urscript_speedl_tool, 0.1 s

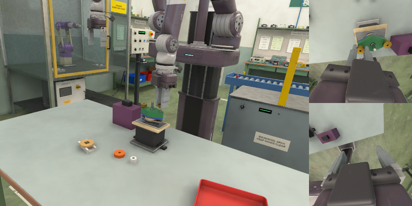R -295 69 1121, -1 100 1, -77 -1 64, 94. L 45 253 756, -1 100 -1, -60 0 80, 23. Base. Camera 438, 2 31 95, 100 -7 0

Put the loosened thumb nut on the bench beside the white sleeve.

speedl(in_tool([0.000, 0.000, 0.000, 0.00, 0.00, 0.00]), a=5) # right
rq_move(0) # right
speedl(in_tool([0.030, -0.024, -0.111, 0.00, 0.01, 0.25]), a=5) # left
rq_move(218) # left
set_base([0.000, 0.000, 0.00])
